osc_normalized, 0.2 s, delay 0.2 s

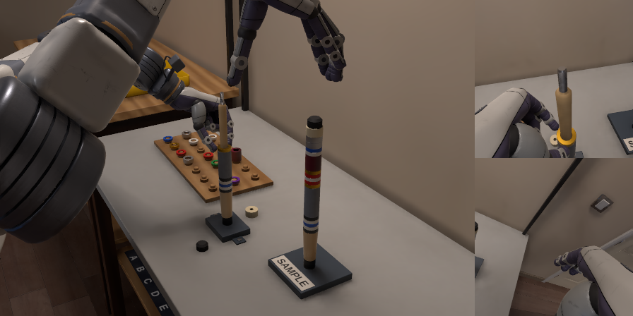R 557 -189 1226, 0 0 -100, 100 0 0, 96, tips 15 -12 123, 21 106 124, 4 106 125, -13 107 122, -28 104 102. L 538 224 948, 23 -44 -87, -89 -45 0, 14, tips 16 -26 124, 15 -65 126, 6 -45 63, -10 -43 56, -22 -42 51. Base. Camera 386 -806 1424, 16 88 -44, 98 -19 -3

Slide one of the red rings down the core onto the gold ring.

[0.000, 0.000, 0.000, 0.000, 0.000, 0.000, -1.00, 0.000, 0.000, 0.000, 0.000, 0.000, 0.000, 0.000, 0.000, 0.000, 0.000, 0.000, 0.000, 0.000, 0.000, 0.000, 0.006, 0.261, -0.105, 0.001, 0.001, -0.020, 0.46, 0.000, 0.000, 0.000, 0.000, 0.000, 0.000, 0.000, 0.002, 0.035, 0.000, 0.008, 0.023, 0.000, 0.001, 0.020, 0.000, 0.000, 0.000]
